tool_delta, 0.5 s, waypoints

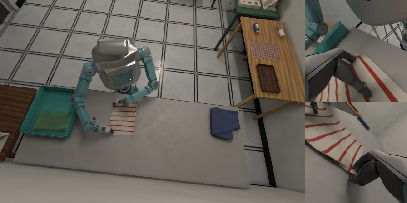R -327 1373 259, 7 100 -3, 99 -8 -9, 21, tips 15 29 124, 21 65 125, 4 65 125. L -246 1380 531, -2 100 0, 100 2 -10, 96, tips 15 13 123, 21 -106 124, 4 -106 125. Base. Camera 2195, 6 92 38, 100 -6 0

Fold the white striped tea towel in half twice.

R500495499503500500510t500495500i500505500m500505500 L500501500500500500500t500500500i500500500m501500500 B500501500
